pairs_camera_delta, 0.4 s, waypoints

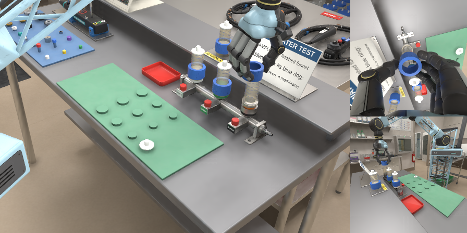R 218 -136 1121, -7 80 60, -92 19 -36, 52, tips 0 -35 176, 30 29 177, 0 39 179, -30 29 178. Camera 1626, 4 -80 -60

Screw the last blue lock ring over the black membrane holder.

position x=+5 y=+22 z=+15 rotation rx=-0.1 ry=+0.0 rz=-0.4 grip=-14 thumb thumb_x=+0 thumb_y=+9 thumb_z=-2 index index_x=+0 index_y=+0 index_z=+0 middle middle_x=+0 middle_y=-13 middle_z=-2 ring ring_x=+0 ring_y=-1 ring_z=+0
